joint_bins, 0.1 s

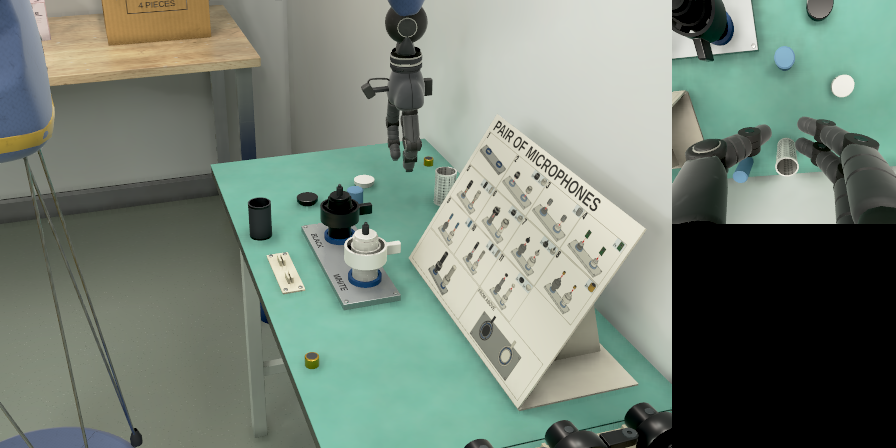R joints 94 24 -111 92 -70 1 81, 813 -87 916, 3 -1 -100, 24 97 0, 32, tips 0 -28 177, 15 27 178, -15 26 178. Torso joints 789. Base. Camera 138 -1417 1576, 32 82 -48, 93 -37 0

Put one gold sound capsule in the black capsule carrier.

126 120 127 117 131 129 123 53 128 128 128 128 128 128 128 128 128 127 128 128 128
